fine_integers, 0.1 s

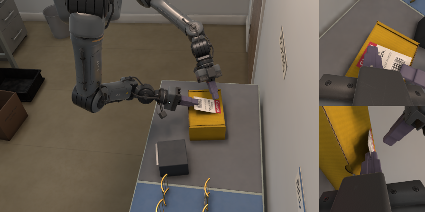R 320 -65 117, 95 -4 -31, 31 -1 95, 0. L 405 -61 141, 22 -71 -67, -95 -30 0, 0. Base. Camera 251 -1068 1142, -6 70 -72, 100 -1 -9
31952,-6505,11712,14617,14014,10184,26,40474,-6068,14114,20103,-14798,8985,0,0,0,0

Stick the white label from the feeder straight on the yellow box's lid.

31646,-6427,10713,14632,14022,10178,0,40431,-6874,12515,20125,-14800,8990,20,8,2,-1
